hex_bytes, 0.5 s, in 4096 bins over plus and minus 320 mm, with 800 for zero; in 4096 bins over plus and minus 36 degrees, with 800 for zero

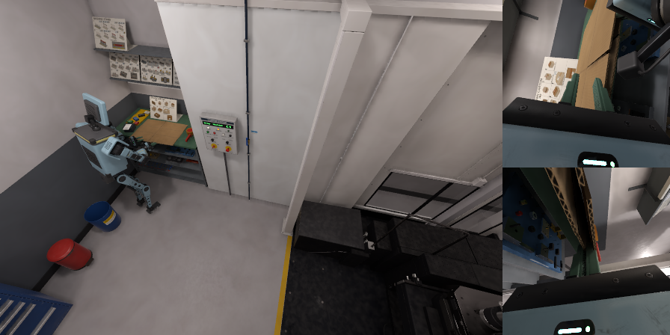R -1230 1726 1930, 74 -2 67, -3 -100 0, 3. L -1396 1673 1956, 77 13 63, -5 99 -14, 26. Base. Camera 2589, 0 75 66, 100 0 0

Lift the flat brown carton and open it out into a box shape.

800800800800800800FFF8288A4772B377FBA70C32800800800
